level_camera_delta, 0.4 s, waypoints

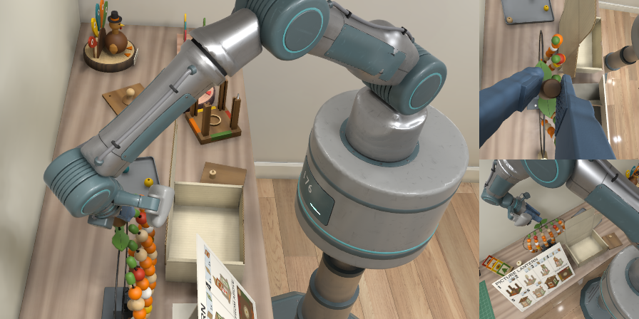R -120 847 706, 16 84 51, 98 -6 -21, 21. Base. Camera 1218, 7 70 71, 99 -10 0

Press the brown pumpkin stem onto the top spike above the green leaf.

R498508502500500496479 B500500500
